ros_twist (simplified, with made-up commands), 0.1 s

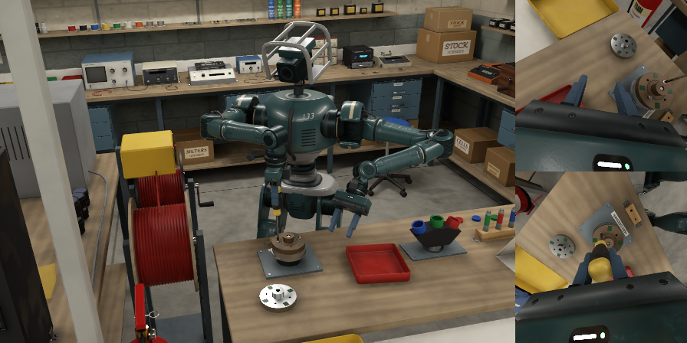R 491 45 246, -1 0 -100, -100 -7 1, 29. L 487 250 159, 67 -23 -71, -32 -95 0, 50. Base. Camera 1789 441 962, -86 -30 -42, -32 95 -3

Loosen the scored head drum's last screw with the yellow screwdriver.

right_twist: {linear: {x: -0.003, y: 0.007, z: 0.000}, angular: {x: 0.02, y: 0.01, z: 2.18}}
right_gripper: {position: 0.000}
left_twist: {linear: {x: 0.000, y: 0.000, z: 0.000}, angular: {x: 0.00, y: 0.00, z: 0.00}}
left_gripper: {position: 0.050}
cmd_vel: {linear: {x: 0.000, y: 0.000}, angular: {z: 0.00}}
